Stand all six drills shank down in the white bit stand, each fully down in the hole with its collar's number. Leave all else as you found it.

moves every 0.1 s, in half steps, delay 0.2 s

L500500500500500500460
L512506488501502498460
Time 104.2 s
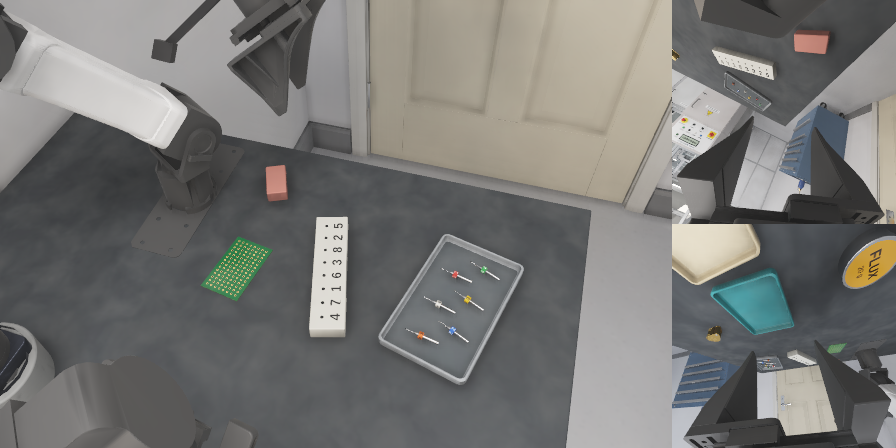C550 R463623287530577556410503544075 L481611385551578463523529593073

L532512469504506497460
L551520447505512494477
L568524430508516488500
L577528419509518486500
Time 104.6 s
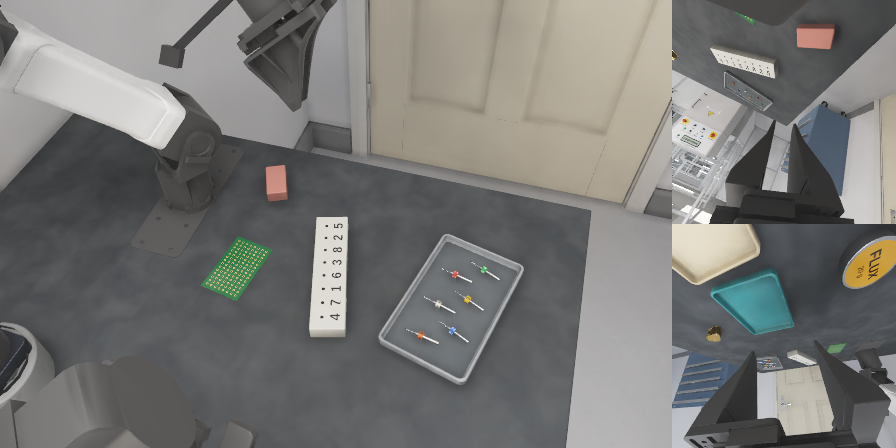C550 R463623287530577556410503544075 L486613382551578463527526593018

L580530414509520485500
L578532413509520485500
L577536415509520486500
L575540416508518488500
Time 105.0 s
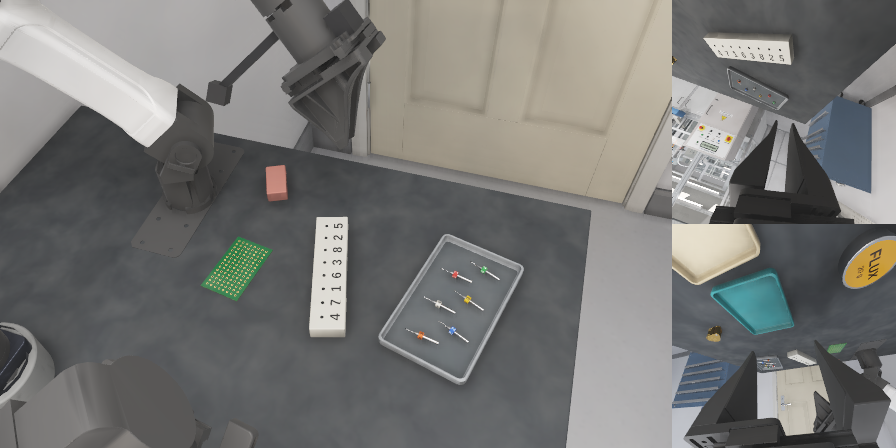C550 R463623287530577556410503544075 L499618369553575462540517590018

L576542416510520489500
L576546418510520487500
L575552420510520487500
L569550428508518488500
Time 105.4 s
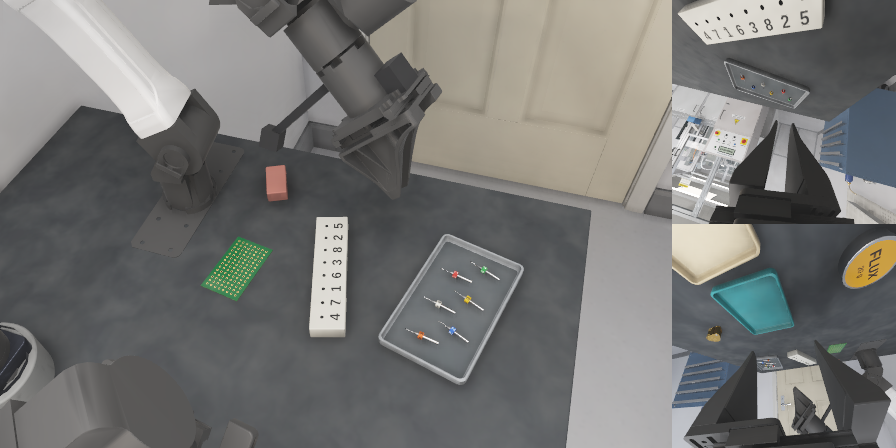C550 R463623287530577556410503544075 L513624355554574459552508585018

L562548438507516490500
L549542452504512491500
L533536467
L520524481502502496500
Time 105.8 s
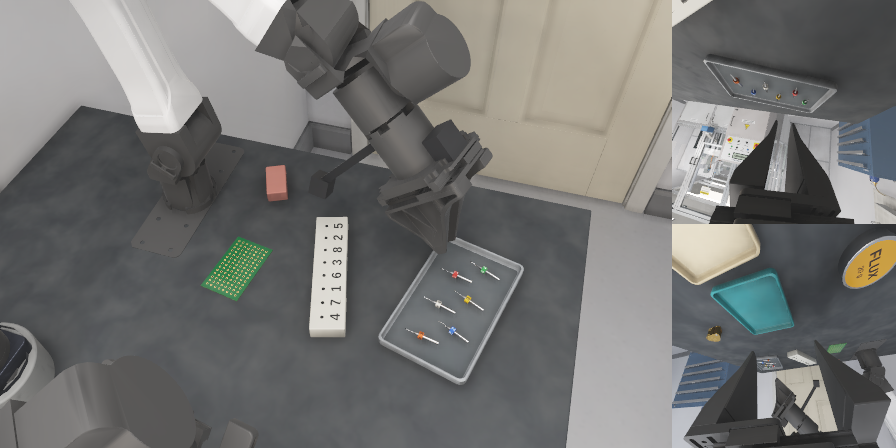C550 R463623287530577556410503544075 L524633345554573458560502580018

hold
hold
hold
L506504501
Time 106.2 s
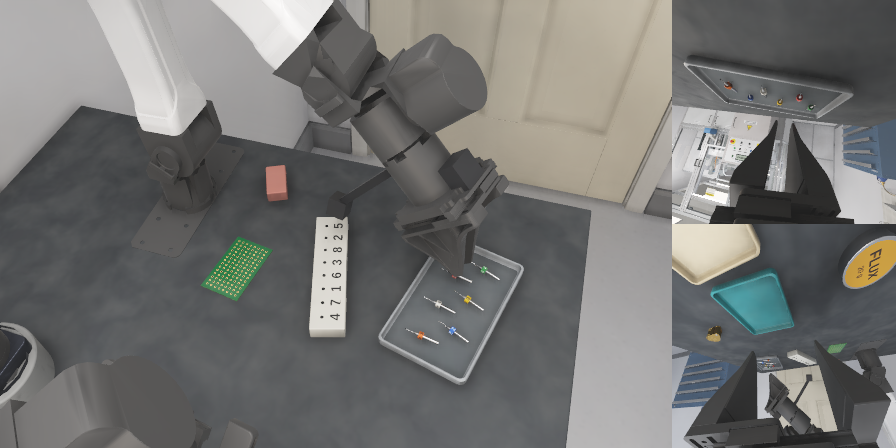C550 R463623287530577556410503544075 L526636343555572458561500579018

L522508515502506501500
L537512528504510502500
L543516535504510502500
L537520530
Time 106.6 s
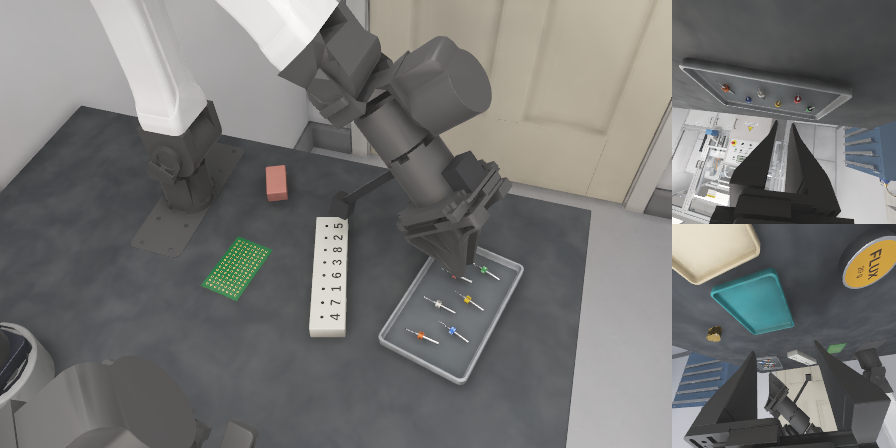C550 R463623287530577556410503544075 L528637345553573457563500577018

L520516518
hold
hold
hold
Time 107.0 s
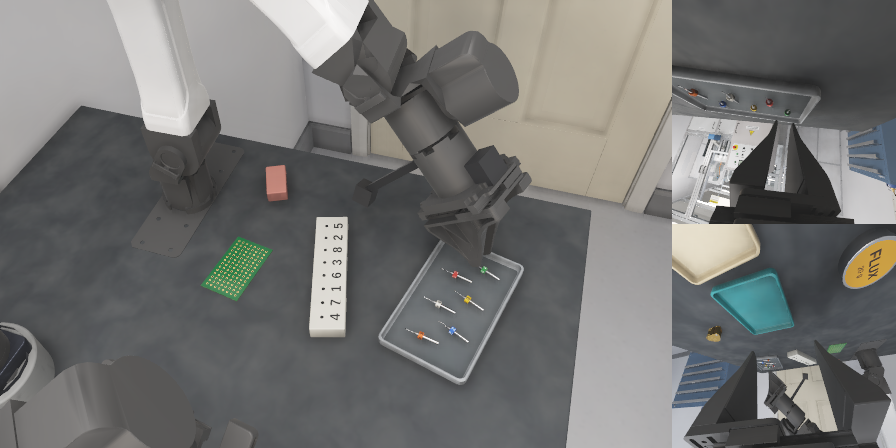C550 R463623287530577556410503544075 L532640349551574456565500576018

L511510496
L514520493499500497500
L513524495
L510520498
L503514499
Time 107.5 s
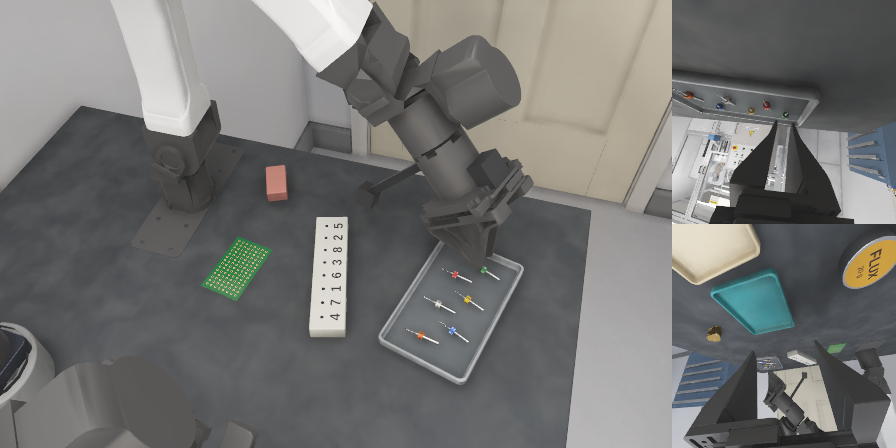C550 R463623287530577556410503544075 L534642348552574456565499576018

hold
L499506502499500502500
hold
hold
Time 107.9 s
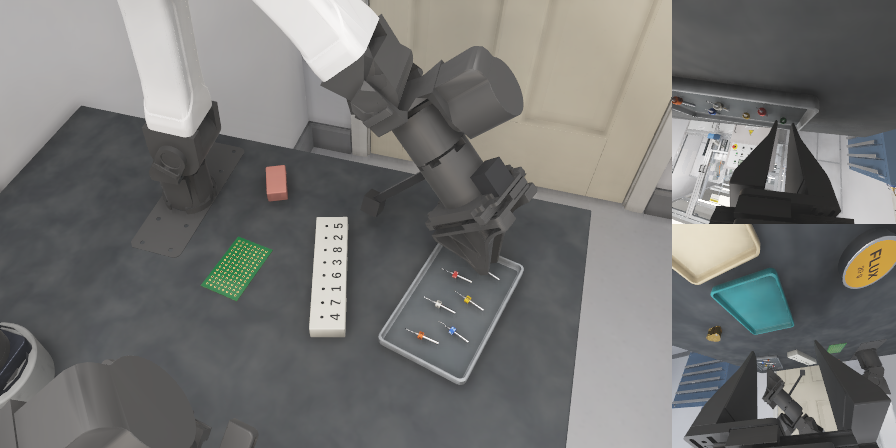C550 R463623287530577556410503544075 L535643348552573456565499576018

L498488499500492500500
L498474499500482500500
L497470501500464500500
L498474499500450500500
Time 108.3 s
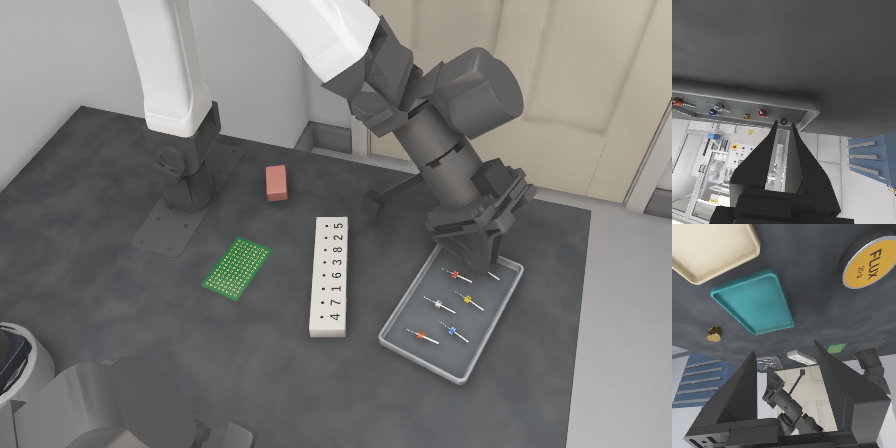C550 R463623287530577556410503544075 L534643348553573457563499577018

L498482499500440500500
L496488503500436500500
L494492504500440500500
L492494503502448501500
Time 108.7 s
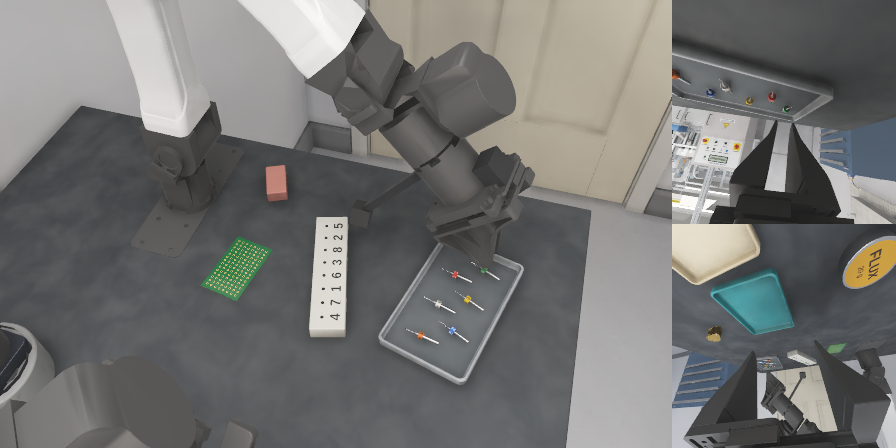C550 R463623287530577556410503544075 L534639348563573474539499592018

L493502501501460498500
L496506498501472498500
L498508499
hold
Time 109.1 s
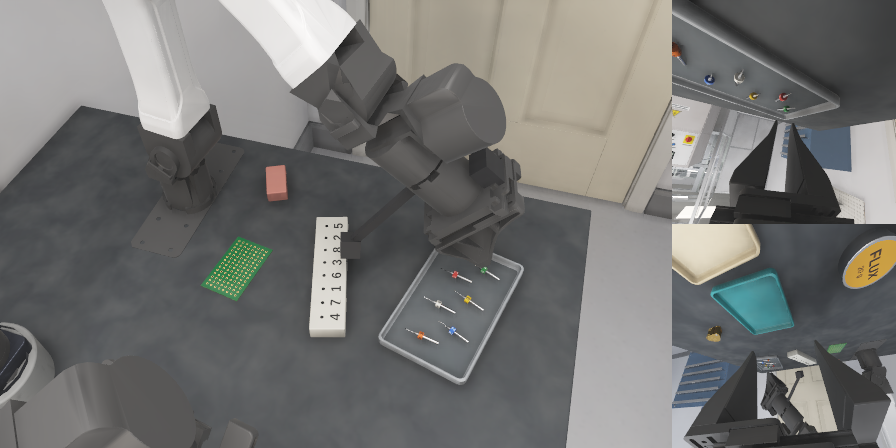C550 R463623287530577556410503544075 L533639349568573494511499599018

hold
hold
L500502500500514500500
L500500500499530502500
L498498499501548503500
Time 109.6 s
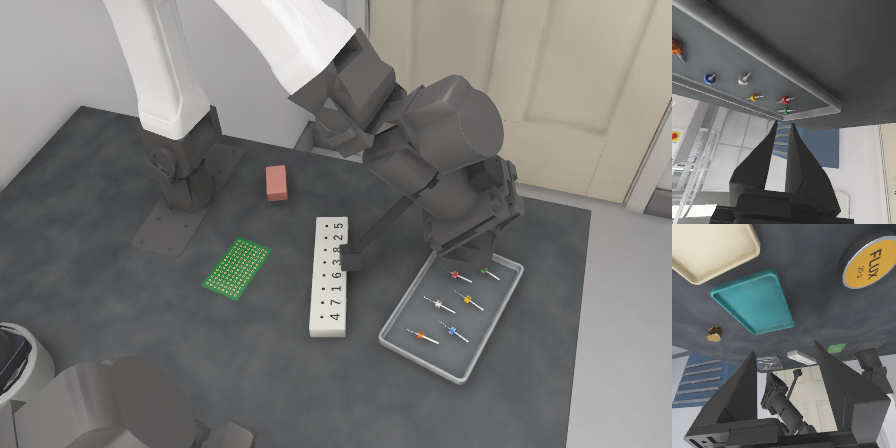C550 R463623287530577556410503544075 L533639349568573496507499600018

L499496502499556502500
L502494501500558500500
L502494501500558500500
L500494500500552500500
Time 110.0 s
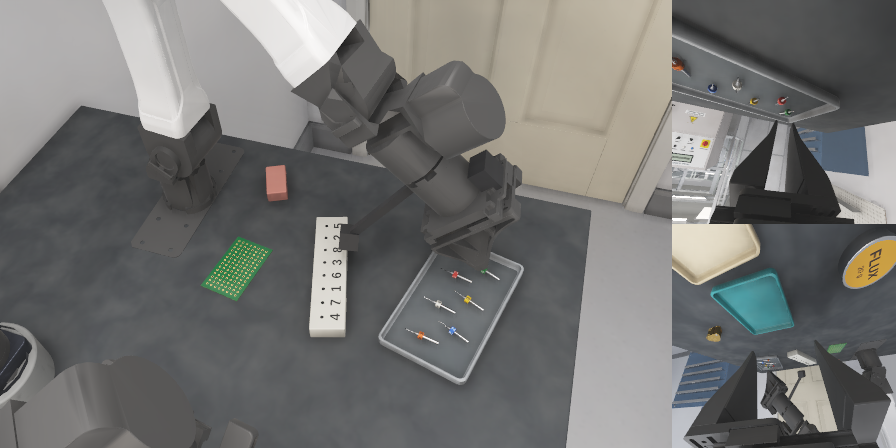C550 R463623287530577556410503544075 L533640349562574476537499593018

L501494503498544499500
L503500504498532499500
L504506506500522500500
L502508505
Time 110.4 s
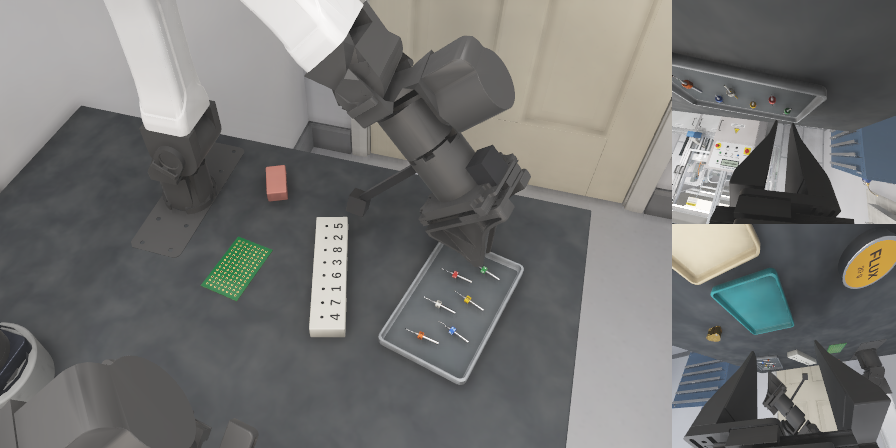C550 R463623287530577556410503544075 L532639349554574461559499580018

hold
hold
L502502501499502502500
hold
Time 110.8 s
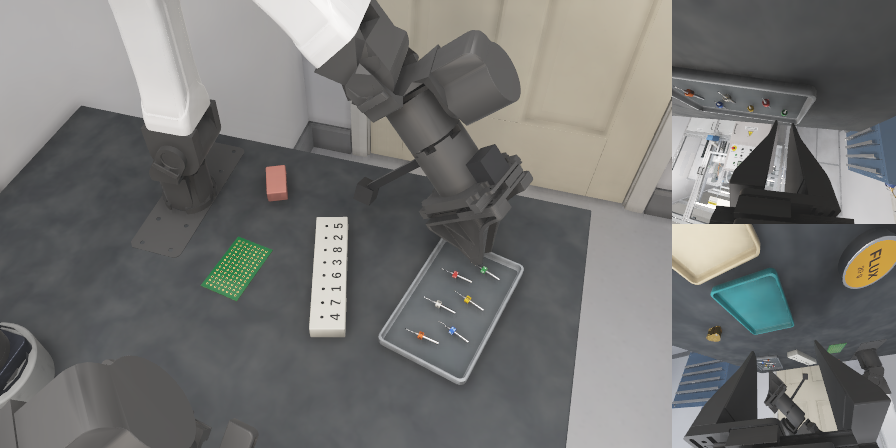C550 R463623287530577556410503544075 L533640349552574457565499576018

hold
L503512495
L507524490498500499500
L506528492
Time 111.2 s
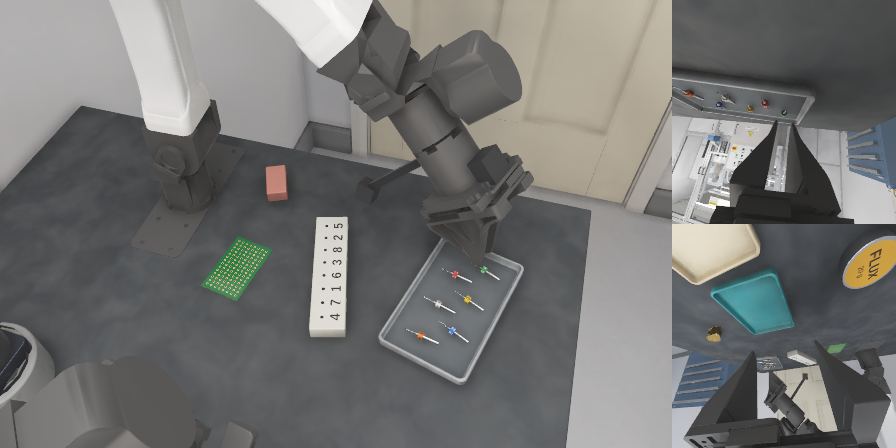C550 R463623287530577556410503544075 L533640349551574457565500576018

L503526495
hold
L499510497
hold
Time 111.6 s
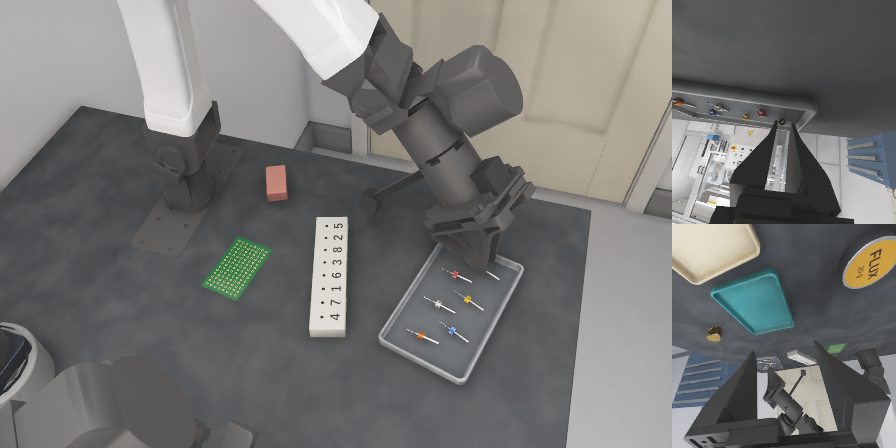C550 R463623287530577556410503544075 L534644348552574456565500576018

hold
L496506498501500503482
hold
hold
hold
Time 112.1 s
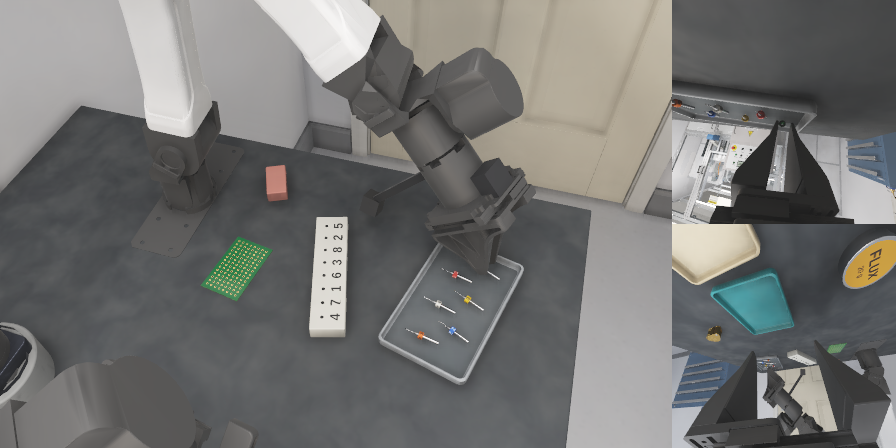C550 R463623287530577556410503544075 L534644348552574456565499576007

L495502497
L488482497504506502500
L479460493509512500500
L474448490518526495500
L473448487525538489500
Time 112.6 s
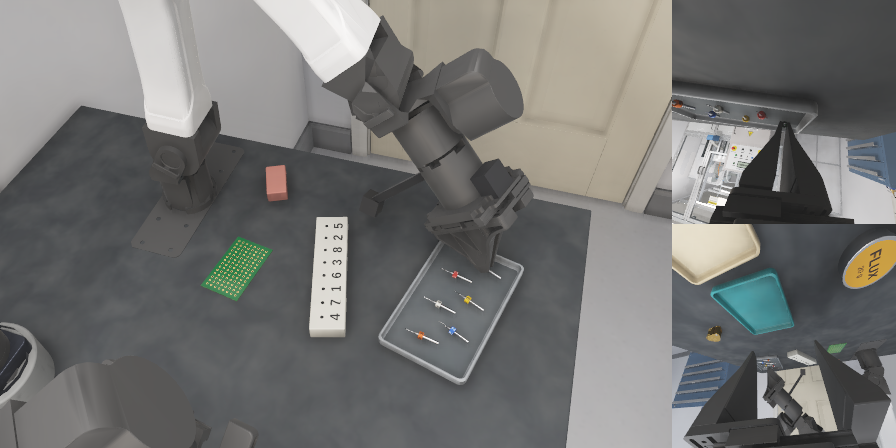C550 R463623287530577556410503544075 L533643348550575456566499575007

L471458486533546487500
L467466487535552486500
L463468485538554485500
L461468484538556485500
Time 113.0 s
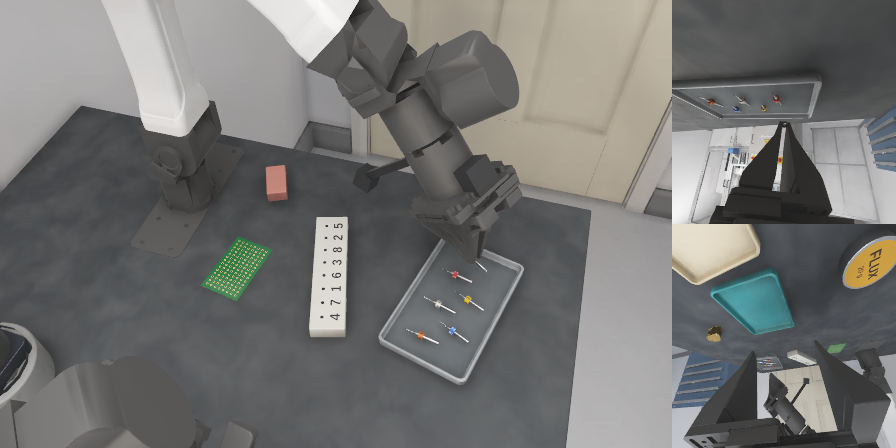C550 R463623287530577556410503544075 L528636346545579458580485558007

L462470482538554485500
L461472484538554485500
L459476483540554485500
L457478482540556485500
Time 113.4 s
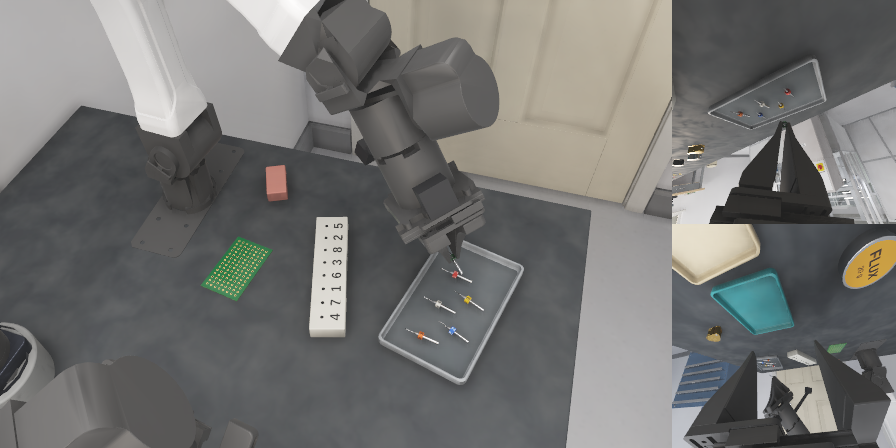C550 R463623287530577556410503544075 L521631343538585463592469524007

L457478482540556485500
L457480482537556486500
L457480484537554486500
L457480482538554485500
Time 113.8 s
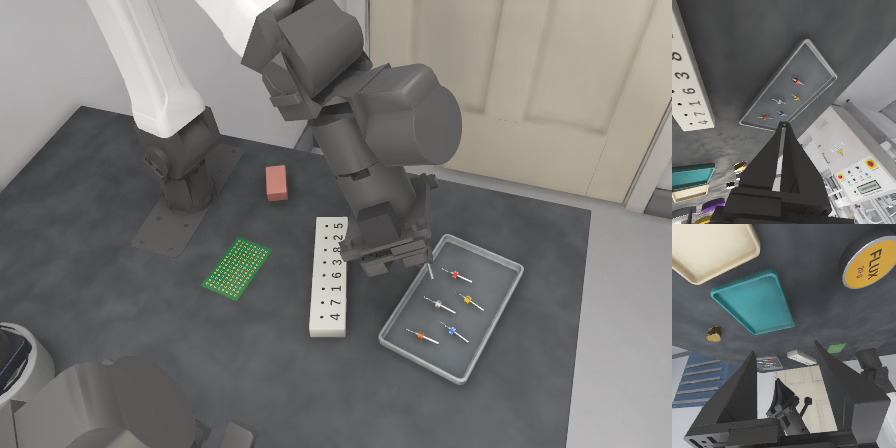C550 R463623287530577556410503544075 L514628340534590472591461484007

L457480482538554485500
L456482482538556485500
L455486483538556485500
L455488483538556485500
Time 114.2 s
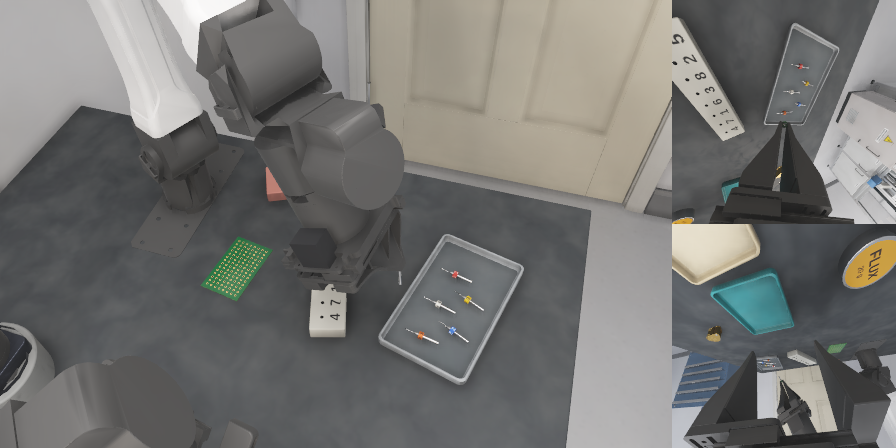C550 R463623287530577556410503544075 L507626337533593483577463448007

L454494485539554487500
L453496487539554487500
L455500488539552487500
L457504489536550488500
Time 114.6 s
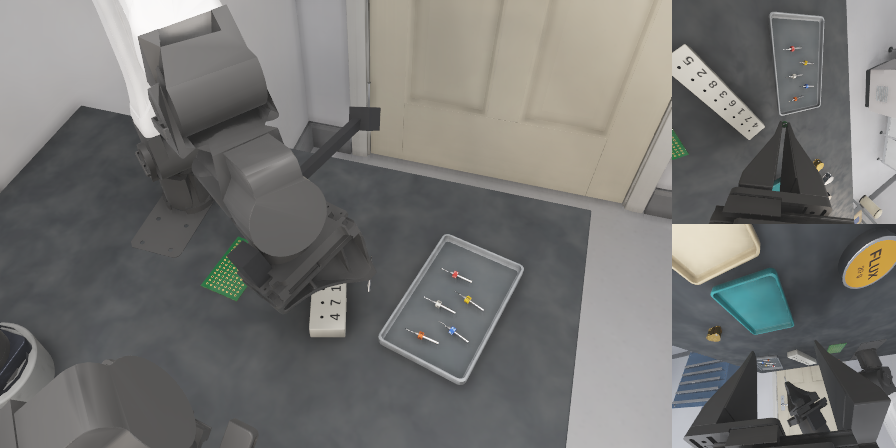C550 R463623287530577556410503544075 L499624334536593492552473419007

L460508490532544488500
L465512490528538491500
L468522492521526492500
L474528494515516496500
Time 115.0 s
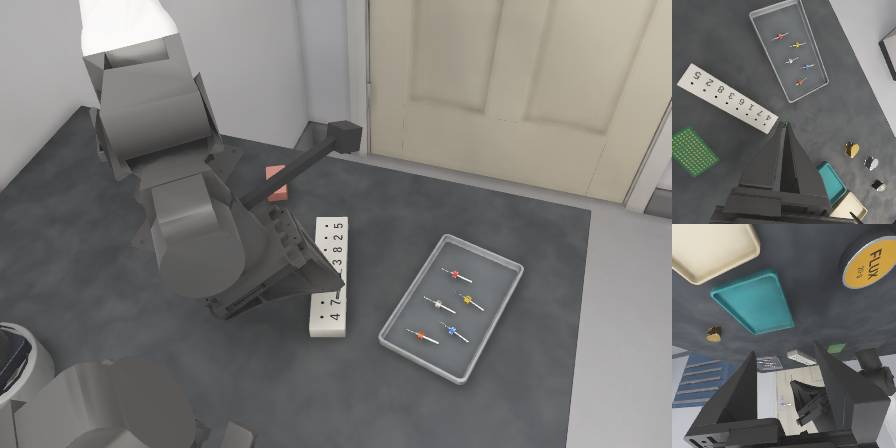C550 R463623287530577556410503544075 L492624331542591499526488404007

L484530501512508499500
L496526505509502500500
L502518505506500501500
hold
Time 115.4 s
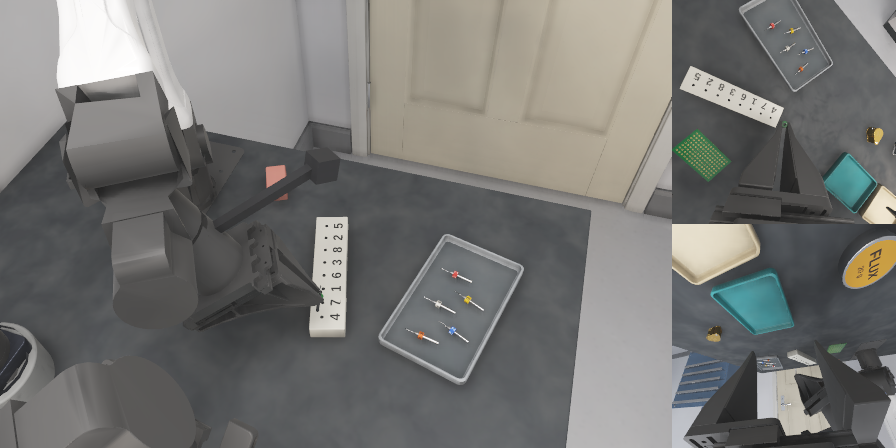C550 R463623287530577556410503544075 L489629331543590504517496401007

L499504502
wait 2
L501510507502502501500
L501518512502506501500
L501524512
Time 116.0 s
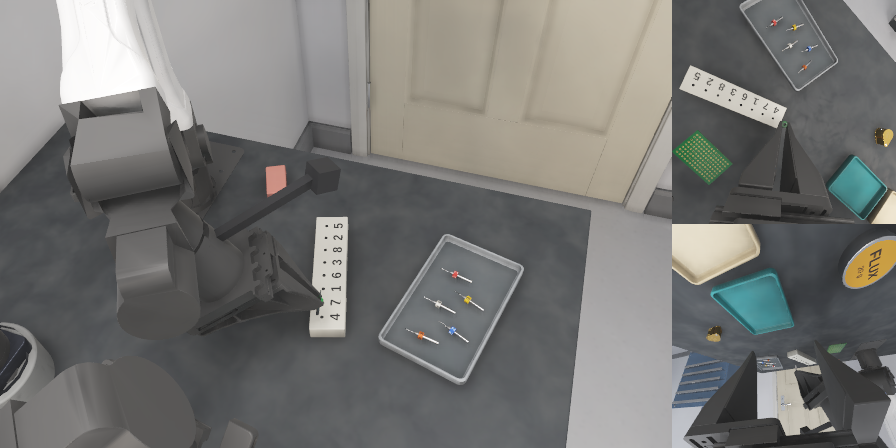C550 R463623287530577556410503544075 L489630331543590505516498401007

L500522509
L501520507502500501500
L503520508505498503500
hold
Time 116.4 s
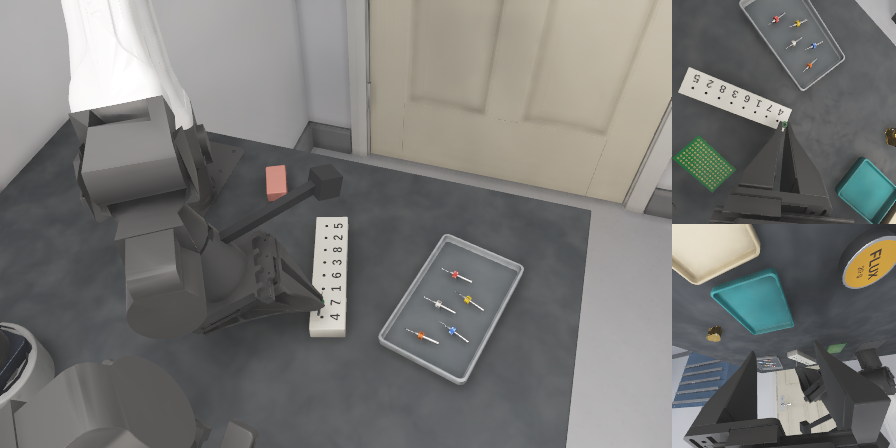C550 R463623287530577556410503544075 L489634333543590505514499401007

hold
hold
hold
L500510504501498503500
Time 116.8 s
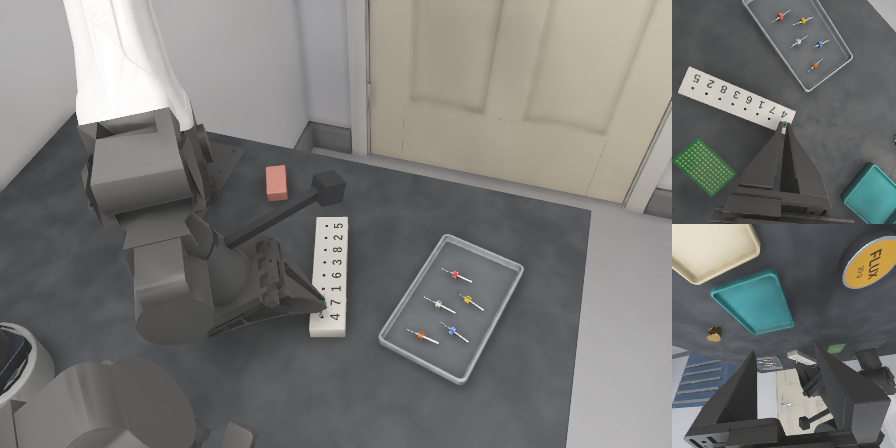C550 R463623287530577556410503544075 L489635333542590508515501401007

L499514506502494501500
L499514506504494502500
L499514506504496502500
L500512504504498502500
L501512507505498503500
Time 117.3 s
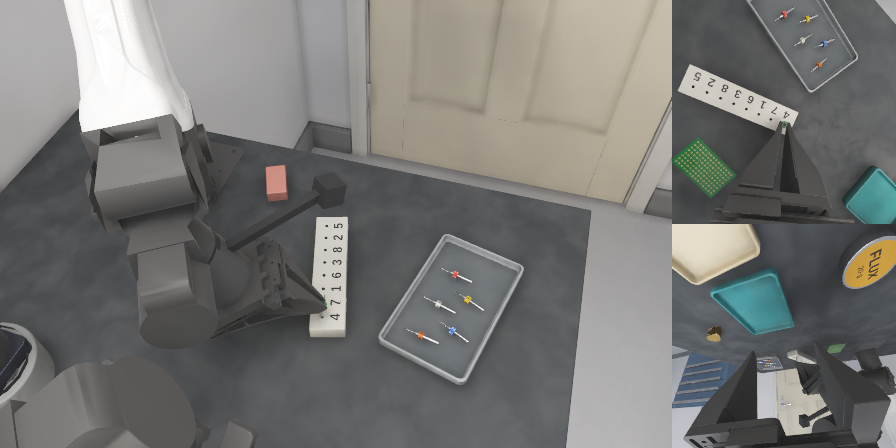C550 R463623287530577556410503544075 L489637334541591510517503402007

hold
hold
L497510505506500492500
L496510505509502480500
